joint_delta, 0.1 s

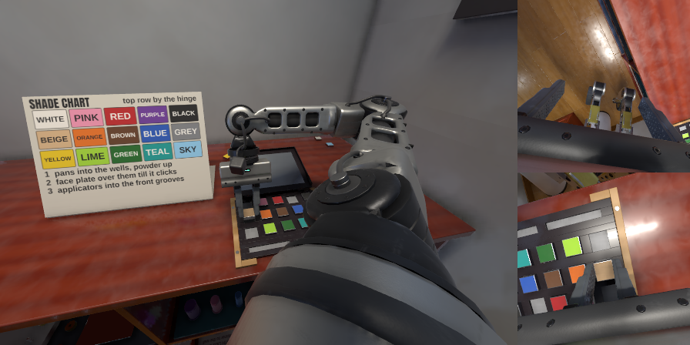R joints 54 95 -51 129 -67 92 -95, 251 -320 37, -21 25 -95, 76 65 0, 27. L joints 139 27 -115 81 -49 97 -133, 442 147 253, 0 0 -100, 0 -100 0, 110. Torso joints 219. Base. Head -60 34. Camera 84 -77 351, 41 -72 -57, -87 -50 0

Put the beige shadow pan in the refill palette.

R492498492500491491497473 B500500500 E501500
